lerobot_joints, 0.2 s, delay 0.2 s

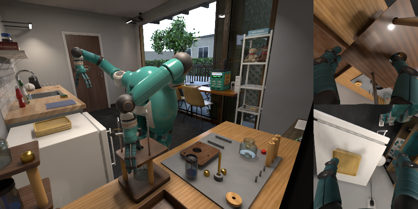R joints 75 127 -43 123 126 -99 -65, 249 -421 1157, 0 -1 -100, 0 100 -1, 126, tips 0 -75 146, 12 74 147, -12 74 147. L joints 114 56 -120 81 -63 65 -120, 535 269 931, -3 7 -100, -91 -42 -1, 115, tips 0 67 145, 12 -64 147, -12 -66 147. Torso joints 477. Base. Camera 949 624 1315, -83 -49 -28, -50 87 -5
{"right_j1.pos": 75.1, "right_j2.pos": 126.8, "right_j3.pos": -43.0, "right_j4.pos": 122.5, "right_j5.pos": 125.9, "right_j6.pos": -98.9, "right_j7.pos": -64.7, "right_grip.pos": 100, "right_thumb_x.pos": 0.0, "right_thumb_y.pos": -74.9, "right_thumb_z.pos": 145.6, "right_index_x.pos": 11.5, "right_index_y.pos": 73.6, "right_index_z.pos": 146.7, "right_middle_x.pos": -11.5, "right_middle_y.pos": 73.6, "right_middle_z.pos": 146.7, "left_j1.pos": 113.6, "left_j2.pos": 55.9, "left_j3.pos": -120.2, "left_j4.pos": 81.4, "left_j5.pos": -63.1, "left_j6.pos": 64.7, "left_j7.pos": -119.5, "left_grip.pos": 91, "left_thumb_x.pos": 0.0, "left_thumb_y.pos": 66.7, "left_thumb_z.pos": 145.5, "left_index_x.pos": 11.5, "left_index_y.pos": -64.5, "left_index_z.pos": 146.6, "left_middle_x.pos": -11.5, "left_middle_y.pos": -65.5, "left_middle_z.pos": 147.0, "t1.pos": 477.2, "forward.pos": 0.0, "left.pos": 0.0, "turn_left.pos": 0.0}

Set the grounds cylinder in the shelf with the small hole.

{"right_j1.pos": 75.1, "right_j2.pos": 126.9, "right_j3.pos": -43.0, "right_j4.pos": 122.6, "right_j5.pos": 125.9, "right_j6.pos": -98.9, "right_j7.pos": -64.7, "right_grip.pos": 100, "right_thumb_x.pos": 0.0, "right_thumb_y.pos": -74.9, "right_thumb_z.pos": 145.6, "right_index_x.pos": 11.5, "right_index_y.pos": 73.6, "right_index_z.pos": 146.8, "right_middle_x.pos": -11.5, "right_middle_y.pos": 73.6, "right_middle_z.pos": 146.8, "left_j1.pos": 115.8, "left_j2.pos": 57.2, "left_j3.pos": -119.3, "left_j4.pos": 81.7, "left_j5.pos": -62.4, "left_j6.pos": 67.6, "left_j7.pos": -119.9, "left_grip.pos": 89, "left_thumb_x.pos": 0.0, "left_thumb_y.pos": 66.0, "left_thumb_z.pos": 145.5, "left_index_x.pos": 11.5, "left_index_y.pos": -65.0, "left_index_z.pos": 146.5, "left_middle_x.pos": -11.5, "left_middle_y.pos": -64.5, "left_middle_z.pos": 147.0, "t1.pos": 477.3, "forward.pos": -0.1, "left.pos": 0.1, "turn_left.pos": 0.0}
